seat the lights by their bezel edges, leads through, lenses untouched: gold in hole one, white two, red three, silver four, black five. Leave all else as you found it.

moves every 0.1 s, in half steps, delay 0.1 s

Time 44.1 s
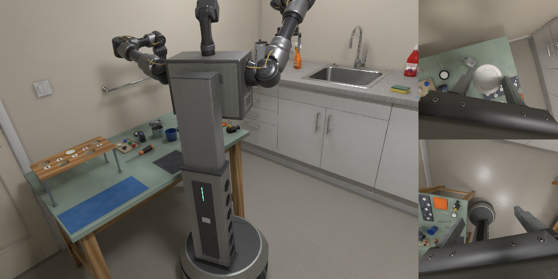C528 R603591669500600500593500462110e601521605 L407631730489592537596500529063e368563668

hold
L500500500
hold
hold
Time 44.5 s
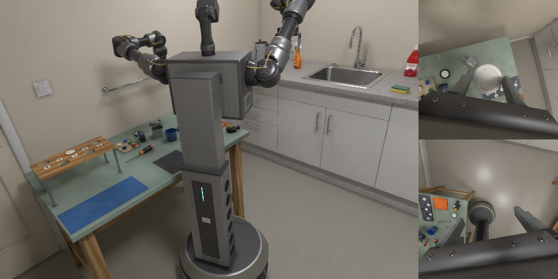C528 R603591669500600500593500462110e601521605 L407631730489592537596500529063e368562668

hold
hold
B496500505
B487500515
B475499528
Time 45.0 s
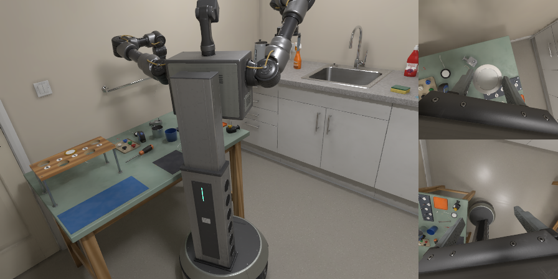C528 R601592670500600500593500464110e599521605 L404631727488592536595501531063e366562664

R492494492 L492496491 B464499539
B456498548
R492494491 L493496490 B447497558
R498498496 L498498495502498499500 B440496567
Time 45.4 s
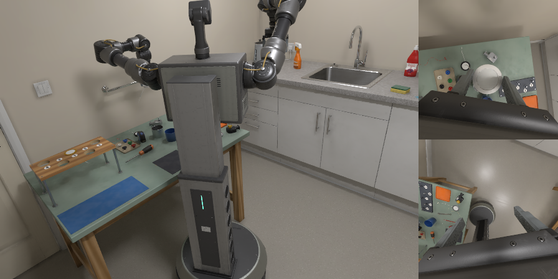C528 R577591667500600500597500478110e586521603 L375631695483592534590500544063e347563628

B435496572
R500498496 B434496574
B433495575
B434495575
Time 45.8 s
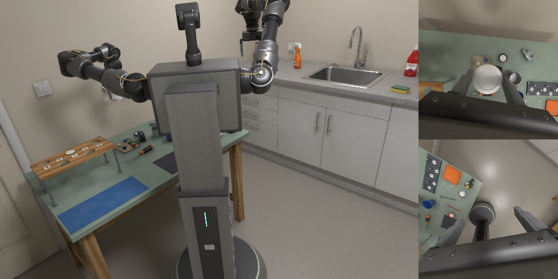C528 R544591657500600500600500500110e567521597 L340631639476592530577499564063e328563568

B436496571
R504500500 B442496564
B449497558
B457498548
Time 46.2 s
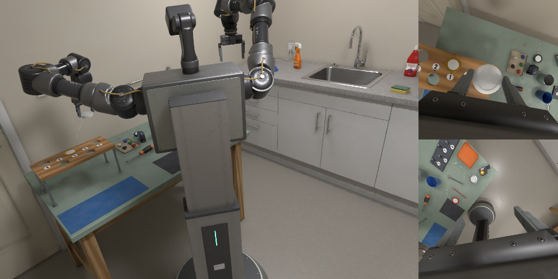C528 R517590641500600500598500520110e551521588 L321631584470592525563499578063e323563511

R503504507 L503500507 B466498537
R505504507 L503500507 B477499526
B488499513
R506504508 L503502512
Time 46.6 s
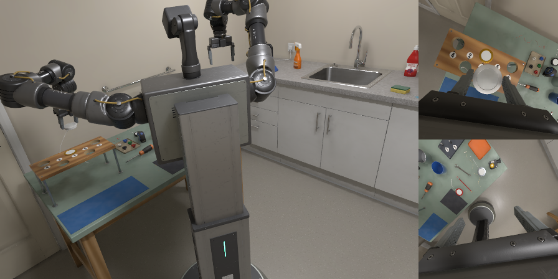C528 R508590633500600500596500527110e546521583 L317631560468592523557499582063e324563489

hold
hold
L499500498
hold
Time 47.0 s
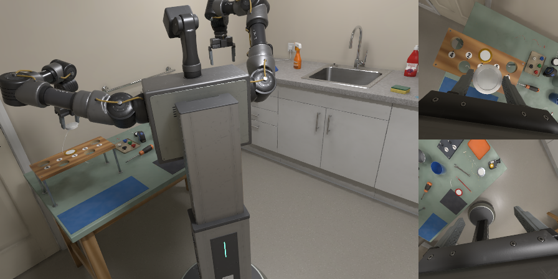C528 R509591635500600500596500527110e546521583 L317631562468592522556500583063e324563489

L499498494500502500500
hold
R502502504
hold
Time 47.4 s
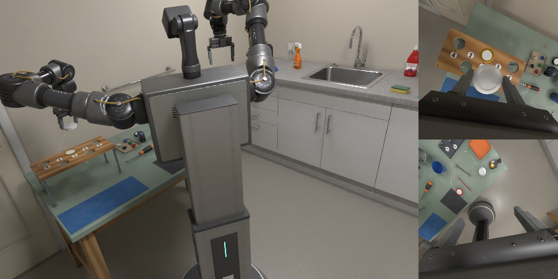C528 R508591635500600500596500528110e546521583 L317631561468592522557500582063e324563489

hold
B500500500
L498504496
L498518496
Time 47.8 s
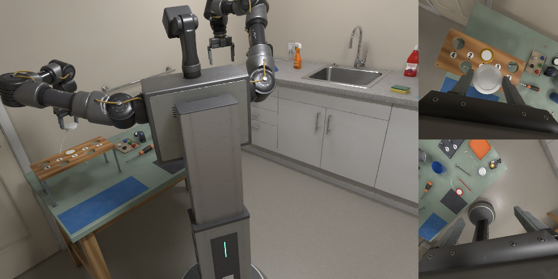C528 R508591634500600500596500528110e546521583 L317631561468592522557500582063e324563489

L498536495
L494554492499498498500
L493564490
L493562490
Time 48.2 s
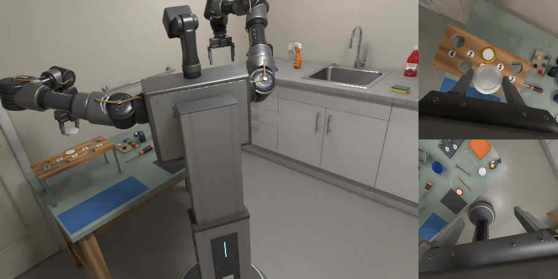C528 R508591634500600500596500528110e546521583 L315643559469593521556500583063e323568488

L495556489
L494550485
L489550479
L481546476
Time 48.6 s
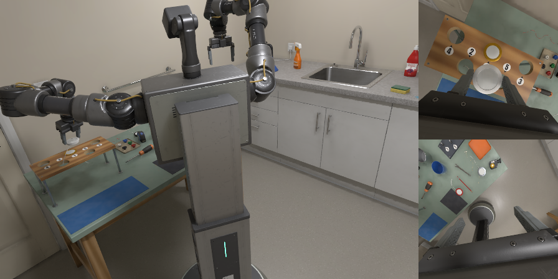C528 R508591634500600500596500528110e546521583 L314652557469593521556500583063e322573486

L474544476
L469544474503500503500
L467542469506500508500e494548452
L465538465509500511500
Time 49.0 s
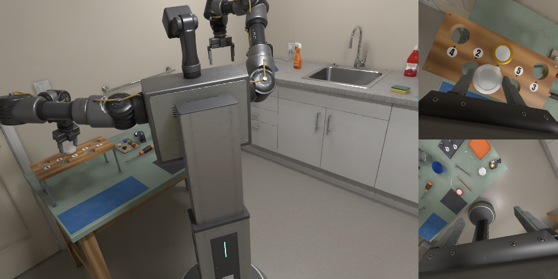C528 R508591634500600500596500528110e546521583 L307662550466591523556500583063e321581479

L466534467510500513500
L471526473509500511500
L480520480507500510500
L491510489
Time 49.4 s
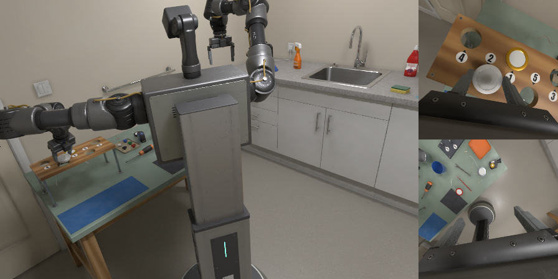C528 R508591634500600500596500528110e546521583 L302668545459587528556500583063e321587469

L497504497
hold
L499500498
hold
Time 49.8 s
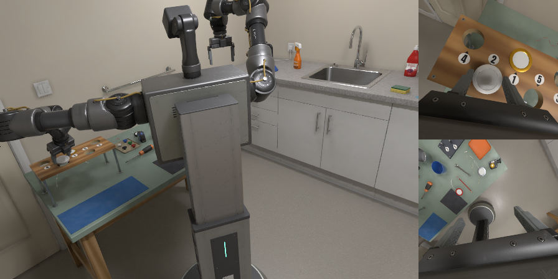C528 R508591634500600500596500528110e546521583 L301668545459587528556500583063e321587468

hold
hold
hold
L501500502
L500500500501498502500
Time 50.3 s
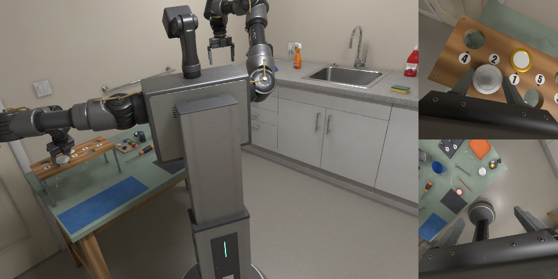C528 R508591634500600500596500528110e546521583 L301668545459587528556500583063e321587468

L500502496
L500506496
L501508497
L503506497
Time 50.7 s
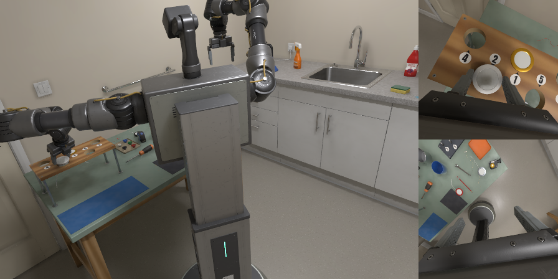C528 R508591634500600500596500528110e546521583 L301669544458586528555500583063e321588468

L507504495
L508502494497500499500
L505502496495500493500
L504502498490500487500
